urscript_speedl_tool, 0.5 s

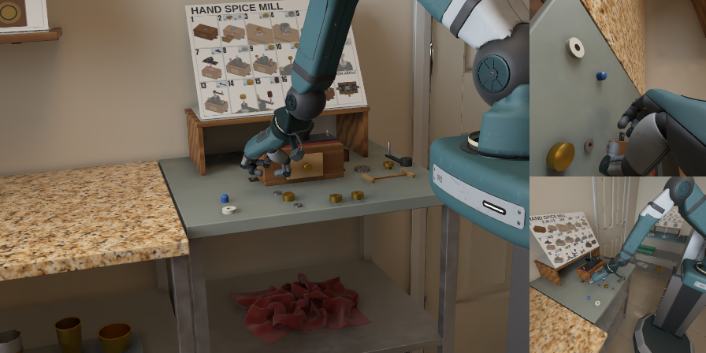R -7 393 1351, 18 85 49, -94 0 34, 14, tips 17 26 106, 17 67 108, 6 43 74. Base. Camera 1273, -1 28 96, 100 5 0

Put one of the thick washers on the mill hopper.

speedl(in_tool([0.000, 0.000, 0.000, 0.00, 0.00, 0.00]), a=5)
rq_move(217)
set_thumb([0.000, 0.000, 0.000])
set_index([0.000, 0.000, 0.000])
set_middle([0.000, 0.000, 0.000])
set_base([-0.029, 0.000, 0.000])
